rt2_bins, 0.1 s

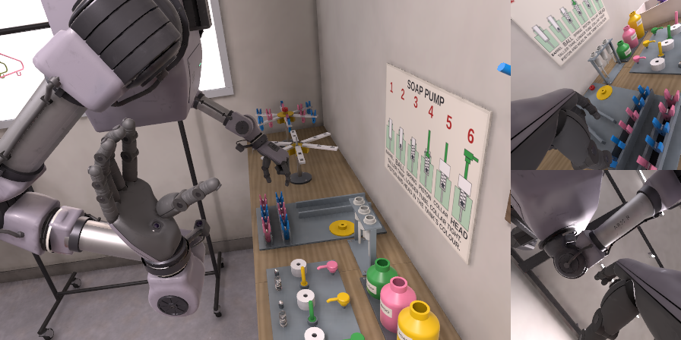R 70 -301 586, 60 -29 75, -75 12 65, 96, tips 15 -12 123, 26 105 124, 5 106 125, -16 106 122, -40 102 103. L 226 435 145, 0 0 -100, -88 47 0, 36, tips 15 -12 125, 24 -82 126, 5 -44 74, -11 -40 66, -27 -37 59. Base. Camera 177 -692 747, -2 90 -44, 99 -5 -14

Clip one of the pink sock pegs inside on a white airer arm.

0 128 128 128 128 128 128 0 128 128 128 128 128 128 128 128 128 128 128 128 128 128 128 132 119 126 128 128 152 168 128 127 128 128 131 128 128 128 128 128 128 128 128 128 128 128 128 128
